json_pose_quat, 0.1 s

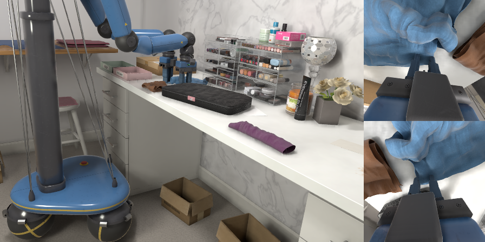R 514 -191 769, 0 0 -100, 100 -5 0, 27. L 499 -38 768, 0 0 -100, -93 -37 0, 26. Base. Camera -353 -1533 1126, 51 80 -32, 85 -52 6
{"right": {"position": [0.514, -0.191, 0.769], "rotation": [0.002, 0.726, 0.688, 0.001], "gripper": 0.027}, "left": {"position": [0.499, -0.038, 0.768], "rotation": [0.000, 0.829, -0.560, 0.000], "gripper": 0.026}, "base": [0.000, 0.000, 0.000]}

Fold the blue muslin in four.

{"right": {"position": [0.514, -0.191, 0.765]}, "left": {"position": [0.499, -0.038, 0.764]}}
